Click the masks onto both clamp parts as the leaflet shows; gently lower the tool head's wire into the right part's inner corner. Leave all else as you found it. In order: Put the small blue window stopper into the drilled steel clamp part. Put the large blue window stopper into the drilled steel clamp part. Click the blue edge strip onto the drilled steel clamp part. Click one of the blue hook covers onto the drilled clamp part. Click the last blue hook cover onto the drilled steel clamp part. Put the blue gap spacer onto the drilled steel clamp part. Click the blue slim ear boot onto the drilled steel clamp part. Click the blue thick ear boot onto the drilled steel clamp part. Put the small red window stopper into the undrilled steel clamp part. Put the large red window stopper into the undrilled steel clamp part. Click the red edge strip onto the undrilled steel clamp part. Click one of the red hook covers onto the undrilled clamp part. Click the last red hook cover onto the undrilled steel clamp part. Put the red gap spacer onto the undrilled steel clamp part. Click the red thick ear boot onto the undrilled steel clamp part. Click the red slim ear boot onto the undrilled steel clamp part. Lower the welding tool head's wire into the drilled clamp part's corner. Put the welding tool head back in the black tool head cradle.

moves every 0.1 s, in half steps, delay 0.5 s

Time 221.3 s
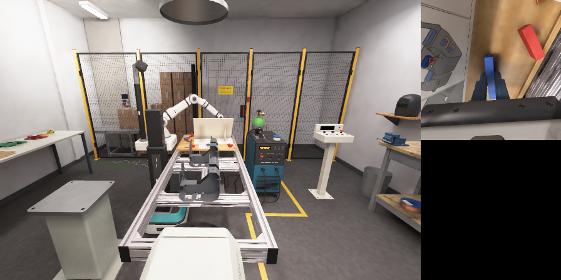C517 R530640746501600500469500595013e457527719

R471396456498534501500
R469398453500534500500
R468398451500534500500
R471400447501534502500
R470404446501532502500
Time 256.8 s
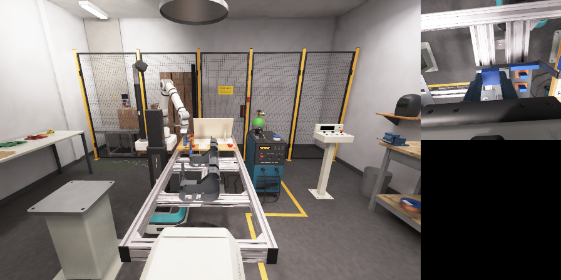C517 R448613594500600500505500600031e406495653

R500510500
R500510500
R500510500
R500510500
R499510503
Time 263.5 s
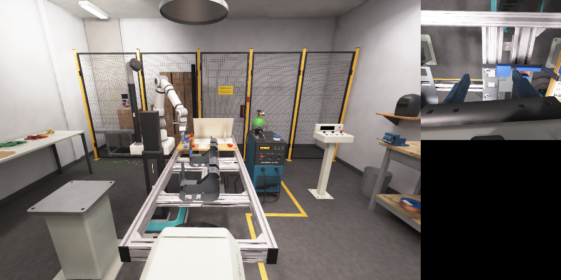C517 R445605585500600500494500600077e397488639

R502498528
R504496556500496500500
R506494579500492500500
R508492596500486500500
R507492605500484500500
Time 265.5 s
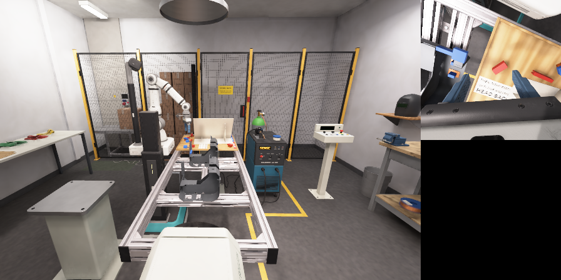C517 R446601659500600499456501590077e374483661

R473532603503482501500
R473542601503482501500
R477552597503482501500
R485562591503482501500
R494566582503484501500
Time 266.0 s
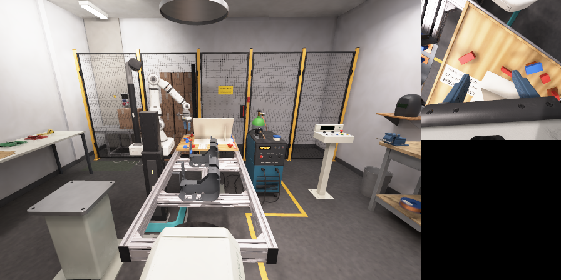C517 R442604687500600499442501581077e379483662

R503566563503488501500
R507560543
R507546523502496499500
R504528509
R501514502502500499500
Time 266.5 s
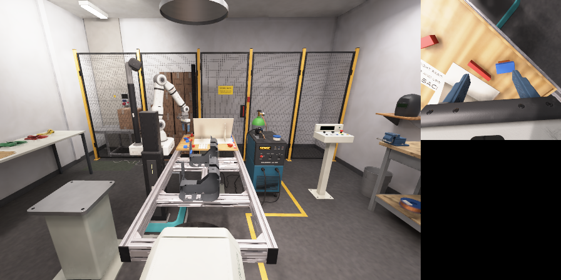C517 R436616711500600499430501571077e394485676

hold
hold
hold
R496504500
R492512497
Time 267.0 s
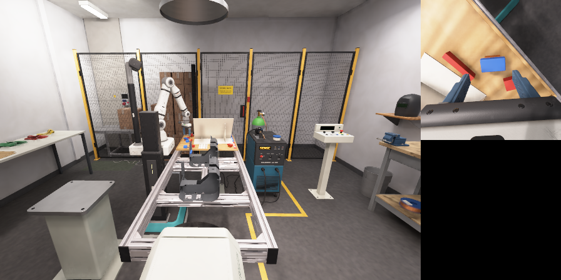C517 R437628719500600500427500568077e403489686

R488526497
R488536497500498500500
R491538500
R497532499
R500522500
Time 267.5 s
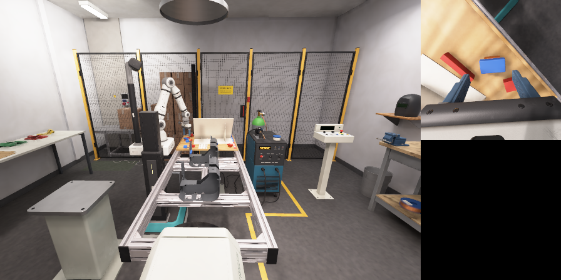C517 R436630719500600500427500568077e404490687

R500514500
hold
hold
hold
R500500500500500500460
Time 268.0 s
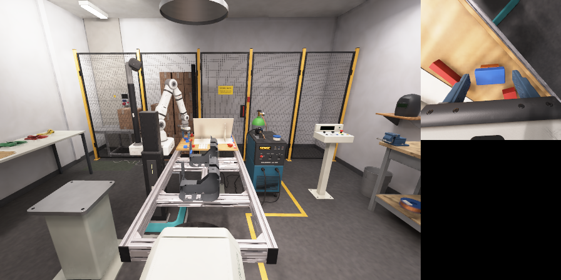C517 R435638718500600500426500568077e409493693

R500500500500500500460
R500500500500500500460
R500498500500500500460
R500498500500500500460
R500500500500500500490
R500500500500500500490
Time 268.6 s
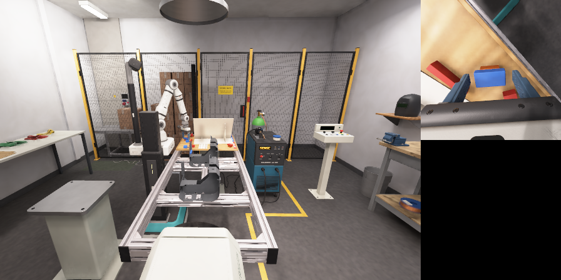C517 R435639718500600500426500568070e410494693

R500498500500500500490
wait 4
R501488497
R500472496
R501446488500502500500
R502426477500506500500
R505412460500510500500
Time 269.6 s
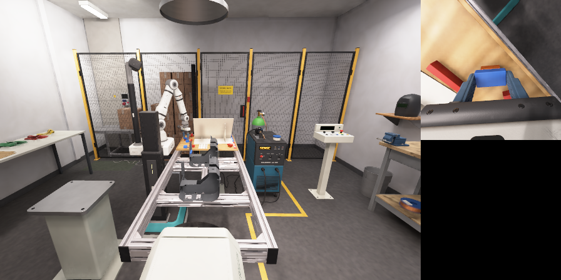C517 R435639718500600500426500568053e410494693

R509410445500514500500
R514416431500518500500
R518426421498520501500
R524436414498518501500
R528444409498518501500
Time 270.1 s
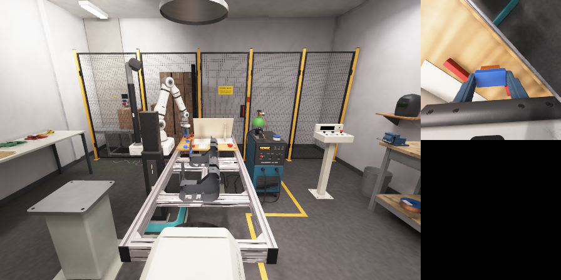C517 R435624714500600500429500570053e398487680

R532454403498520501500
R535462402497520499500
R542468401497518499500
R547472403497518499500
R549476402498520501500
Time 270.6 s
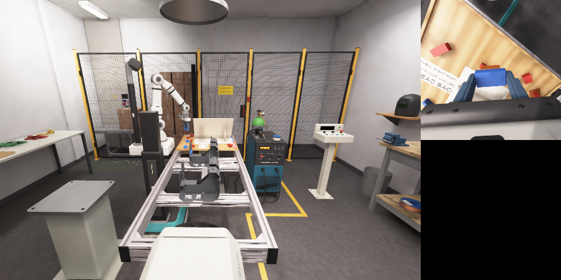C517 R441606694500600501441499581053e380483663

R553480402497520499500
R556484403497518499500
R557486405498518501500
R560488406498518501500
R561490405497520499500
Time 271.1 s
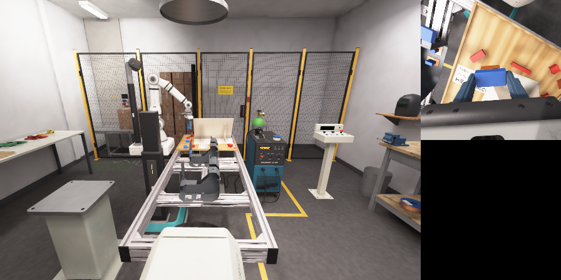C517 R452597669500600501456499590053e378483661

R562492407497520499500
R563492408500520500500
R566492409500518500500
R566494409497518499500
R568496409497518499500
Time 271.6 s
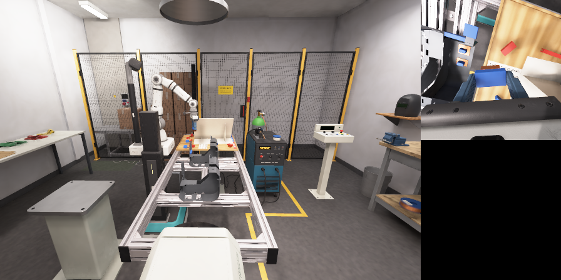C517 R466594645500600501472499596053e390483659

R568496410500520500500
R572498413500520500500
R572502418499518498500
R569510426497516499500
R564516434497512499500
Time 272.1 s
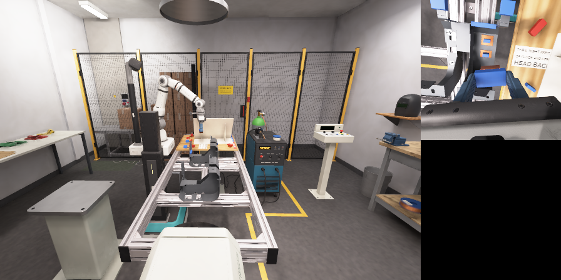C517 R483592621500600500488500599053e407488650

R549530453500508500500
R531538472
R515536489
R505526497
R501514502
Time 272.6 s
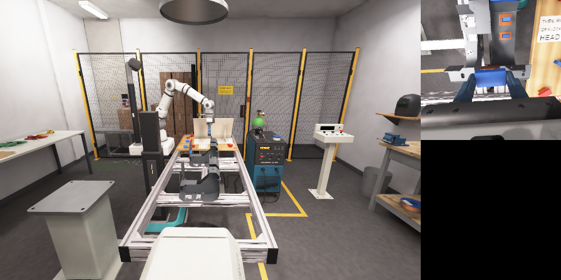C517 R501593601500600500503500600053e424497638

hold
hold
hold
hold
hold
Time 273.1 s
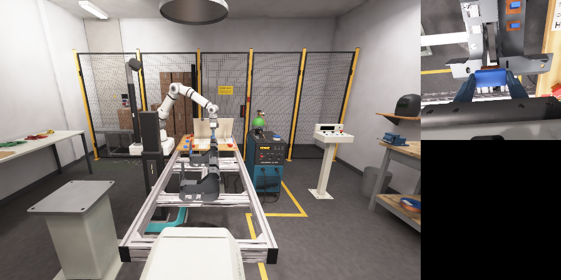C517 R506601597500600501505499600053e430502634

R498502501
R496506502
R496508502
R496508502
R498508501
R498508501
R498508501
R498510501
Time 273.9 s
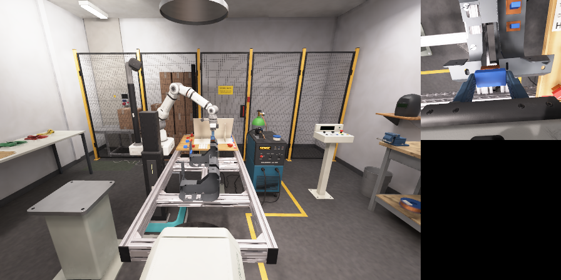C517 R505603598500600501505499600053e430502634

R500510500
R500508500
R500508500
R498510501
R500510500
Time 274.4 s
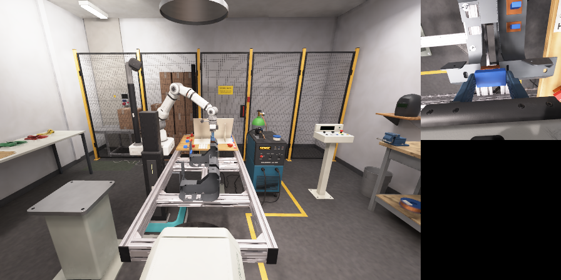C517 R505605598500600501505499600053e431503634

R500508500
R500508500
R500508500
R500508500
R500498500
